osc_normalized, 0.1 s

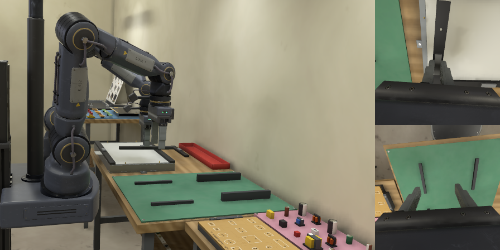R 338 -201 186, 0 0 -100, 1 100 0, 72. L 404 177 104, 0 0 -100, 7 100 0, 13. Base. Camera -70 -1522 465, 35 92 -15, 94 -35 6

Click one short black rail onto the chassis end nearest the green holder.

[0.000, 0.000, 0.000, 0.000, 0.000, 0.000, -0.32, -0.015, -0.010, 0.004, -0.005, 0.007, 0.040, 1.00, 0.000, 0.000, 0.000]
